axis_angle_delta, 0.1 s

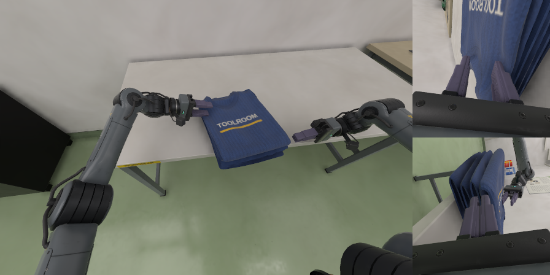R 352 -464 871, 21 96 -21, 5 20 98, 4. L 599 -189 900, -10 -93 -34, 4 34 -94, 36. Base. Head -23 57. Camera 224 -27 1317, 50 -21 -84, -39 -92 0

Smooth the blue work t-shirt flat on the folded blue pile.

right position: 0.0 0.0 0.0; gripper: 0.7
left position: 0.0 0.0 -0.4; rotation: 0.96 0.16 0.22 0.1; gripper: 3.6
base: 0.0 0.0 0.0
